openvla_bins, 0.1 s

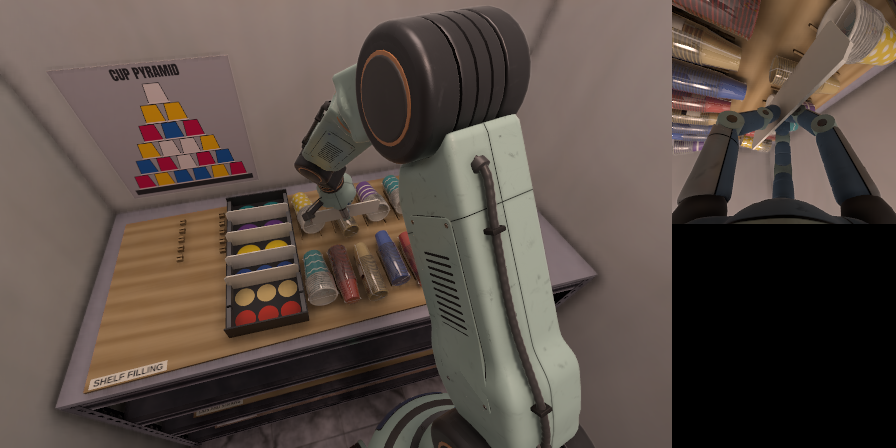R 22 -48 805, 22 30 93, -26 -90 35, 0, tips 0 -13 145, 5 1 146, -5 1 146. Base. Camera 737, 0 -66 -75

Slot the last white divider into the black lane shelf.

112 139 118 123 129 127 35 128 128 128 128 128 128 128 128 128 128 128 128
